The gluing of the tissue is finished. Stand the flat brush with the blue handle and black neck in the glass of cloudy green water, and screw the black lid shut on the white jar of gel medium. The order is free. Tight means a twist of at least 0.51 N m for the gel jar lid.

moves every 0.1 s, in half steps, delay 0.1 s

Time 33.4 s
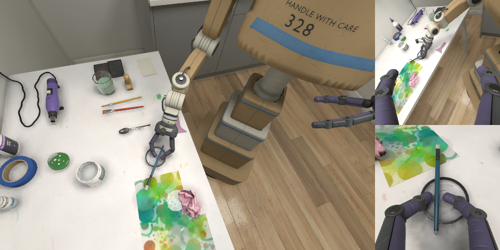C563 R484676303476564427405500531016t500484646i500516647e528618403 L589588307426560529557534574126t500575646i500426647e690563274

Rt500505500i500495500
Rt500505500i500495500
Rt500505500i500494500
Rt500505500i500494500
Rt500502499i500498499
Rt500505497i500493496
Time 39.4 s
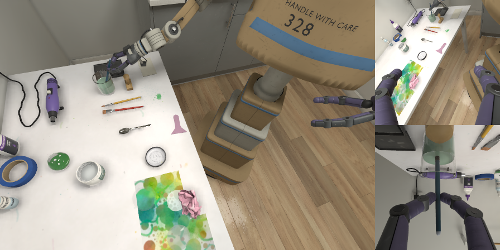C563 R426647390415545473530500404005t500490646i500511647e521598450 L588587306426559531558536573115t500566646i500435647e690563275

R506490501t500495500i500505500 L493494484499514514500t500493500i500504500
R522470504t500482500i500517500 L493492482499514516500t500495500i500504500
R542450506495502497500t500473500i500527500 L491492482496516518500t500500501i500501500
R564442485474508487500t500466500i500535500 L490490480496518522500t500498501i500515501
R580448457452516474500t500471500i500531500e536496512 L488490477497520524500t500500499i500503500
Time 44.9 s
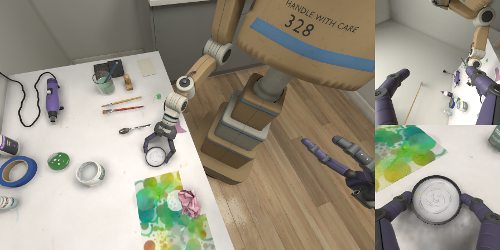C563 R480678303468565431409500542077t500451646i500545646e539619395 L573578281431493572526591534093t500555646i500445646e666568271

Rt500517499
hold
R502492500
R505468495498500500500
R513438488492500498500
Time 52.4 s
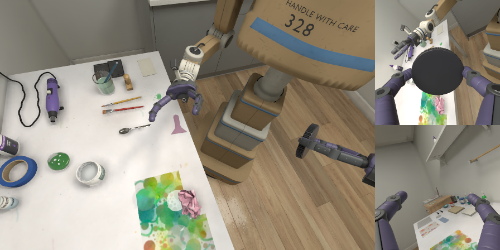C563 R493597304478471407410542508100t500442646i500558647e543618416 L577589285441553561579554529076t500547646i500455646e668557269

R386558489538534506500 L524532493478476440500e472428496
R386564487540534506500 L519532496475472442500e465424499
R389566485539532508500 L517534497475468444500e454422507
R393568486540530506500 L515534499472466447500e438424514
R397572485542528505500 L510534502472464449500e422432521
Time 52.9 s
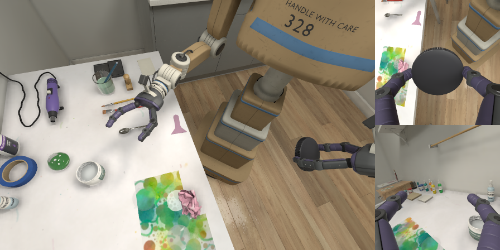C563 R462615300451499413415525547100t500442646i500558647e534619406 L584600282468589533588515545076t500547646i500455646e661537268

R401574484542526505500 L505532503470464455500e412440529
R408574483540524504500 L503530505469466461500e409456534
R425558487532520503500 L503522505473474470500e421468535
R447542491526516501500 L503516505480480478500e436476532
R476520495 L504506503490490490500e466488517
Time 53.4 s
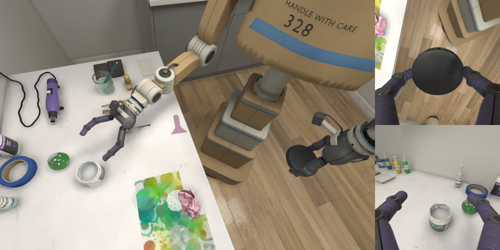C563 R437634297434523428427503568100t500442646i500558647e522617390 L585609281497600503574500567076t500547646i500455646e640523276

R496504497
hold
hold
L502498502
hold
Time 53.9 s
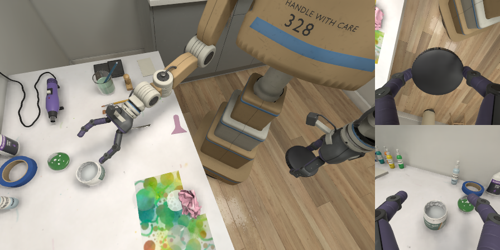C563 R435636296433526431428500570100t500442646i500558647e520615387 L585610281500600500572500569076t500547646i500455646e636521278

hold
R504494499 L504498501
hold
hold
hold
R502500502 L504502503
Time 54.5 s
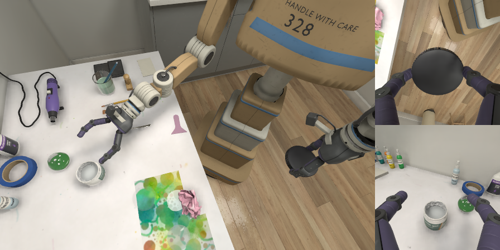C563 R435636296433526431428500570100t500442646i500558647e521615387 L585610281500600500572500569076t500547646i500455646e636521278

R504510503e507514487 L504512503e500536492
R504524503e514530482 L504526501e500564488
R504538499502500500500e512538482 L504538501e498574489
R502546500e508538483 L504548501e496576491
R504546501e507538485 L504548501e495568493
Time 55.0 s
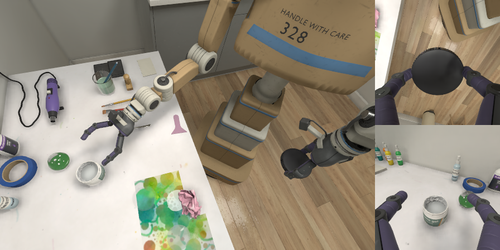C563 R435643296432526431429500570100t500442646i500558647e523621385 L585617281500600500572500569076t500547646i500455646e637532276

R502538502e504538489 L502540502e496552497
R502534502e504538491 L502536502e496544499
R502536502e504540491 L504536503500500500500e496542499
R504538501e502540490 L504540501e498542500
R502534500e502538490 L502536500e498540500
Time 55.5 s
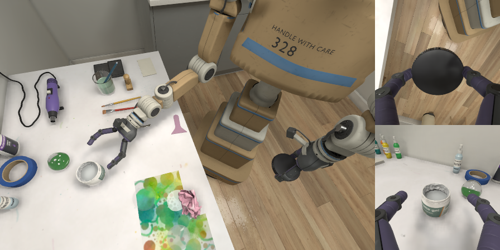C563 R435655296432526431429500570100t500442646i500558647e525632382 L585629281500600500572500569076t500547646i500455646e636547275

R502536500e504540491 L502538502e496542499
R504536501e504540491 L504536503e498542500
R504534503e504540489 L504536501e498540498
R502522502e504538489 L502524500e498532500
R502510500e504524489 L504512501
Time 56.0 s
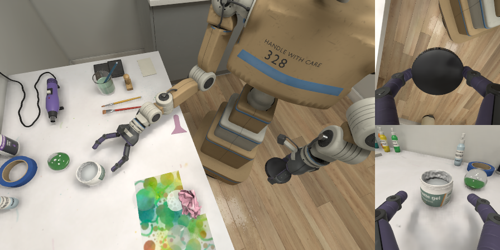C563 R435666296432526431429500570100t500442646i500558647e527643381 L585640281500600500572500569076t500547646i500455646e636558274

hold
R502494500
hold
hold
R483512482t500502500i500498500 L502498502
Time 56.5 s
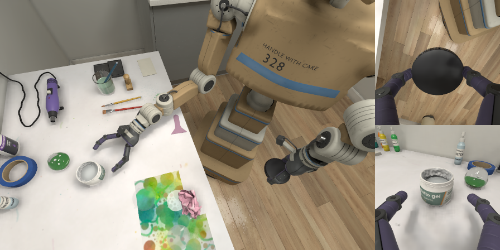C563 R435666296432526431429500570100t500442646i500558647e527646380 L586641281500600500572500569076t500547646i500455646e637561274

R465528462t500504500i500495500
R459530453t500504500
R458526455t500501500i500498500
R468516467t500505501i500491501
R480506480t500499500i500497500
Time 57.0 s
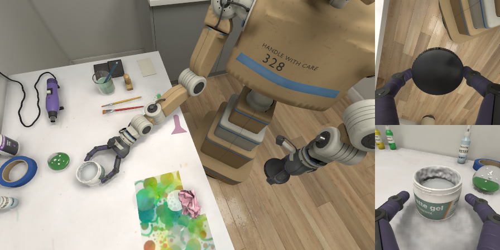C563 R425674286432526431429500570092t500445646i500554647e515640371 L585641281500600500572500569076t500547646i500455646e636561274

R494500491t500506500i500488500
Rt500499499i500503499
hold
hold
Rt500499500
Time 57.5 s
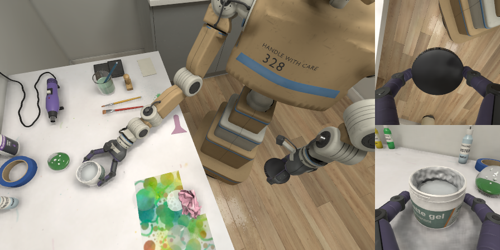C563 R423675284432526431429500570087t500447646i500551647e511636368 L585641281500600500572500569076t500547646i500455646e636561274

hold
hold
R504494503
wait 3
Rt500507500i500494500
hold
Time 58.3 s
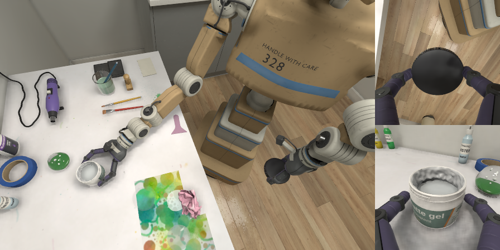C563 R423674284432526431429500570089t500446646i500552646e511636368 L585641281500600500572500569076t500547646i500455646e636561274

Ri500494500
Ri500494500
Rt500496500i500494500
Ri500499500
Rt500511500i500483499
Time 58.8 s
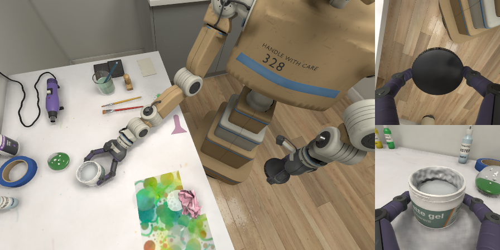C563 R423674284432526431429500570078t500450646i500544646e511636368 L585641281500600500572500569076t500547646i500455646e636561274

Rt500525498i500465493
Rt500535494i500453485
hold
Rt500537492i500451483
hold
Rt500536492
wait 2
R518470502500498500500
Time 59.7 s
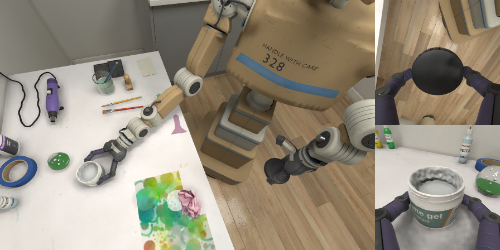C563 R423674284432526431429500570071t500453646i500541646e511636368 L585641281500600500572500569076t500547646i500455646e636561274

R538446502500496500500
R571442502500490500500
R602452502500482500500
R618464502500478500500
R627472499502474500500
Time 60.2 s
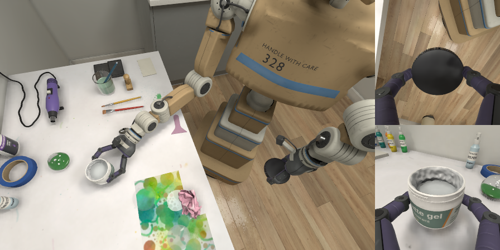C563 R437665284438527426423500564071t500454646i500541646e524643373 L585641281500600500572500569076t500547646i500455646e636561274

R629476498502472500500
R627480497500474500500
R629484500500474500500e546512544
R629486500500472500500e530510553
R629488498500472500500e524508552
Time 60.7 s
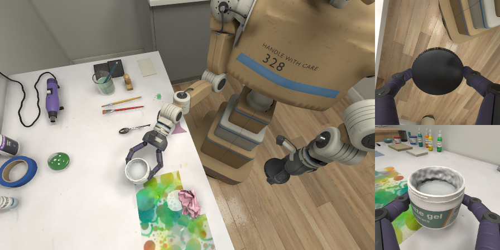C563 R472659284457529415411500545071t500454646i500541646e542648384 L586641281500600500572500569076t500547646i500455646e636561274

R631490498500472500500e518506551
R631494498500472500500e524502544
R629496500500472500500e526498534
R629498498498472500500e513500535
R629502500498472500500e514498531
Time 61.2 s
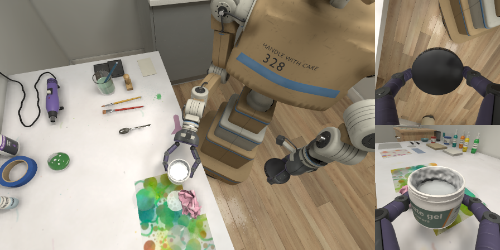C563 R507658283479530407402500522071t500454646i500541646e550649397 L586641281500600500572500569076t500547646i500455646e636561274

R626504501498472500500e515496526
R631506500498472500500e506498522
R629508500498474500500e505498515
R625508499498474500500e496500509
R627512499498472500500e497500504
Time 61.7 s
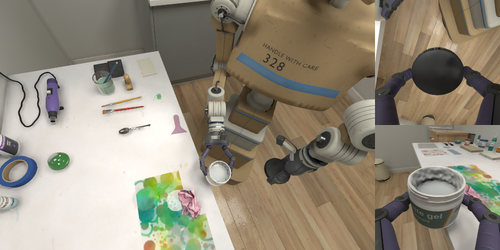C563 R542659283503529404400500497071t500454646i500541646e554648405 L586641281500600500572500569076t500547646i500455646e636561274

R624516501498472500500e505500497
R622516501496474499500e496502491
R614514501496476499500e497502485 L502502502
R591512502498480500500e497502483 L500522502500496500500e496506501
R567506502498486500500e486504481 L500542502500494500500e492510500
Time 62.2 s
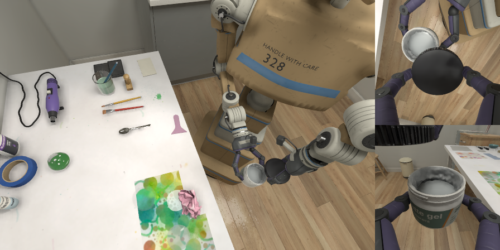C563 R576664282525526407403500474071t500454646i500541646e555648405 L586641281500600500572500569076t500547646i500455646e636561274

R535502501500492500500 L499546504500494500500e492512500
R512498502 L499538504500496500500e491508502
R502496502 L500520502e496504501
L500504502
hold
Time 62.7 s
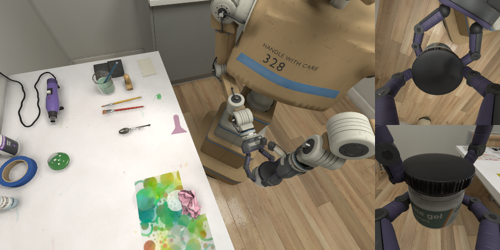C563 R585666282531526409405500467071t500454646i500541646e553649403 L585651281500600500569499572076t500547646i500455646e634563274

hold
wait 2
R498498502
L500496502
hold
hold
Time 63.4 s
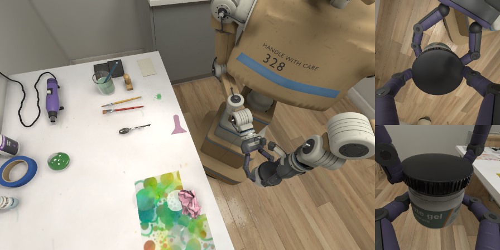C563 R585666282531526409405500467071t500454646i500541646e553649403 L585651281500600500569500572076t500547646i500455646e634563274

hold
L502498500t500466494i500550484
L502502500e500492502
L500506502e495494503
L500508502e495496503
L500508502e498496502
L502506502e498504500
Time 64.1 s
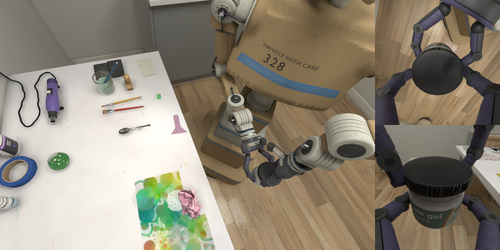C563 R585666282531526409405500467071t500454646i500541646e553649403 L585653281500600500569500572076t500547646i500455646e634562275

L502506502
L502508502
L500504502
R500496502
L502500502
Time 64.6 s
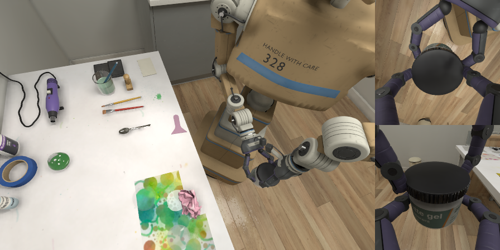C563 R585666282531526409405500467071t500454646i500541646e553649402 L585655281500600500569500572076t500547646i500455646e633563275

hold
hold
R500496502 L502498502
hold
hold
L500498502
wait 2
R500496502500498500500 L502498502500526500500
R500496502500494500500 L502498502500556500500
R500496502500492500500 L502500502498580502500
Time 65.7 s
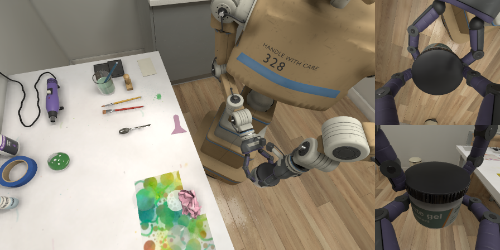C563 R585666282532526409406499466071t500454646i500541646e553649402 L585655281500600501578499562076t500547646i500455646e633563275

R500496502500490500500 L500500502500600502500
R500496502500488500500 L500498500500610500500e494476509
R500496502500488498500 L500498502500608500500
R500496502498490500500 L500498502498608502500
R502496502498490500500 L500498502500608502500
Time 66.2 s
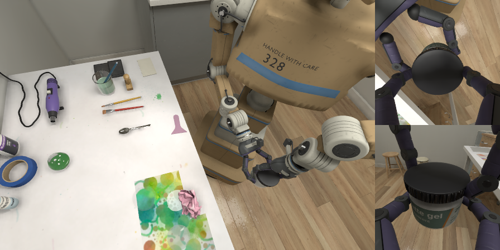C563 R584666282541526413409500458071t500454646i500542646e547650400 L585655281500600500596500472075t500547646i500455646e632558277

R502496500500488500500 L500498502500610500500e489480512
R502496500500488500500 L500498502500610500500
R502496502500488500500 L500498502500610500500
R502496502500488500500 L498498502500610502500
R502496500500488502500 L497498504500612502500
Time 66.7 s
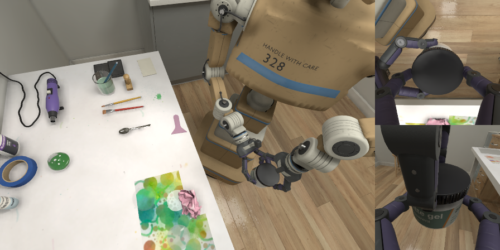C563 R584666282549526417414500449071t500454646i500542646e541650397 L586656281501600500526500404075t500547646i500455646e630553279

R502496500500488502500 L499498504500610502500e498500502
R502496500500488500500 L499498504500608500500
R502496500498488500500 L500500502500610500500e498508498
R500496500498488502500 L497498504500612500500
R500496500500490502500 L499498504500612500500e500504498
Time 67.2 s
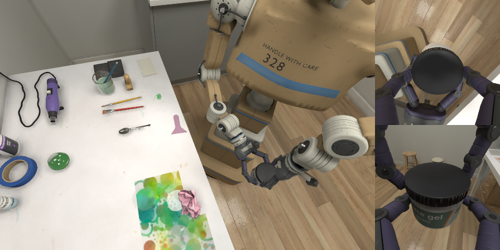C563 R584666282557526422419500441071t500454646i500542646e536650392 L585656281500600500431500427075t500547646i500455646e629551281

R500496500500490500500 L500498502500610500500
R500496500500488500500 L500500502502610500500e501506496
R500496500500488500500 L500498502500612502500e503508495
R500496498500490500500 L502500502500612502500
R502496498500490500500 L501500504500608500500e498504500
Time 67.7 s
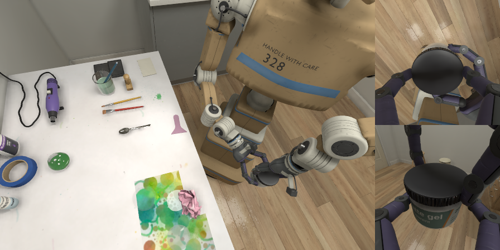C563 R584666282564526428426500433071t500454646i500542646e531648388 L585656281500600500403500522076t500547646i500455646e629552280

R500496500500488500500 L501498504500610500500
R500496500500488500500 L501498504502606502500e503506496
R500496498500490500500 L502498502500600502500
R500496498500492500500 L502500502500590500500
R500496500500492500500 L501498504500578500500
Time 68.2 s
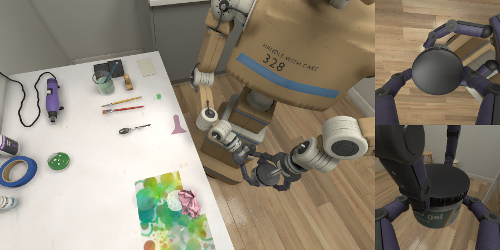C563 R584666282571526435432500426071t500454646i500542646e527647383 L585656281500600500464500593076t500547646i500455646e629551281

R500496500500494500500 L502498502500562500500
R500496500500496500500 L502498502500544500500
R500496500500496500500 L502498502500530500500
L502498502500520500500
hold
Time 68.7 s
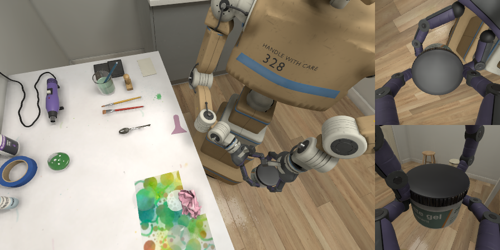C563 R584666282573526437434500424071t500454646i500541646e525646380 L585656281500600500507500600075t500547646i500455646e628549283

L502498502500506500500
hold
hold
L502498502500500500500t500482499i500527496
L502498502500496500500t500499500i500500501
L502496502500496500500t500502500i500498500
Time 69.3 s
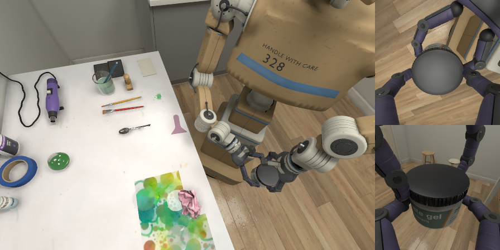C563 R584666282572526436434500425071t500454646i500541646e525646381 L585656281500600500508500600076t500547646i500455646e627549283

L504492503500496502500t500504500i500497500
R502496502500496500500 L504470501500496502500t500510500i500491500
R497496504500498500500 L509448496495494503500t500521499i500478499
R473492505502506500500 L528430481485480511500t500517500
R444488505504516501500 L548428467473466521500t500509500i500489499
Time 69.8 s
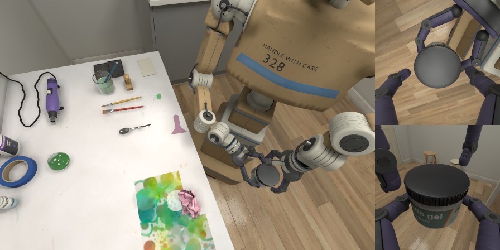C563 R584666282574526438436500424071t500454646i500542646e524646380 L586650280499600498502502600099t500559646i500443647e631545283

R413484505505526503500 L560432455466456526500t500502500i500498500
R393480505505534503500 L560446455466454528500e579470494
R383480505505536503500 L548458463473464523500e559490492
R375480503505538503500 L537468471478472516500e538494495
R379484504505538503500 L519484488488486508500
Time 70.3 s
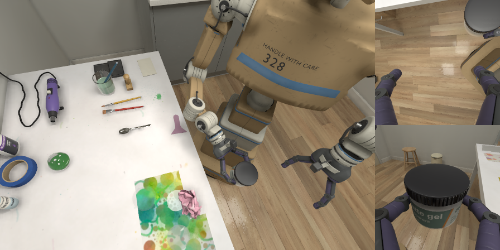C563 R559662282555531423418501442071t500454646i500542646e518647391 L599634269482593468464524590120t500569646i500432646e652534282

R374484505504540503500 L507494497
R375486503504540503500
R379490504502538502500
R379490504502538502500
R381494504502538502500
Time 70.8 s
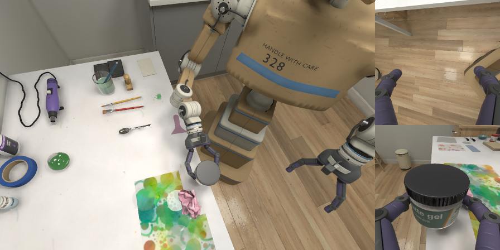C563 R524659282524536410403501475071t500454646i500542646e513646400 L602633267481591462458527586120t500569646i500432647e654533282

R377494501500540502500
R375498503500540502500
R375500503498540502500
R379502502497540504500
R379504502497540504500e501500478
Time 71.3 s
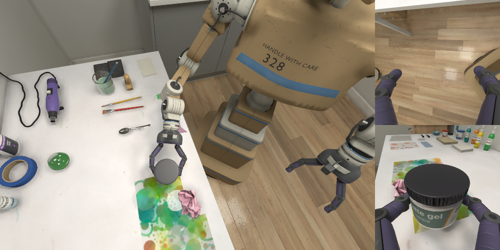C563 R489659283490536407401500510071t500454646i500542646e512646401 L602633267481591462458527586120t500569646i500432647e654533282

R377506501497540504500e496498469
R377508501495540503500e498496461
R381510502493540503500e497494454
R377512501493540503500e491488443
R384516501493538503500e487484436
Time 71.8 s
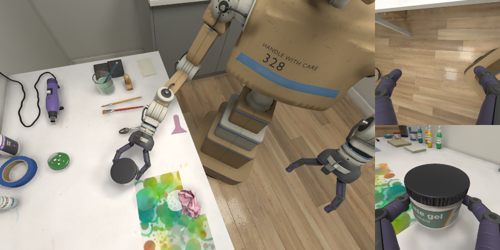C563 R454662283457532416411499545071t500454646i500542646e511645393 L602633267481591462458527586120t500569646i500432647e654533282

R388522499493536505500e482476427
R402528500495530505500e479468424
R433534500498520502500e480468437
R465536499500510500500e483474452
R488526500e490482469
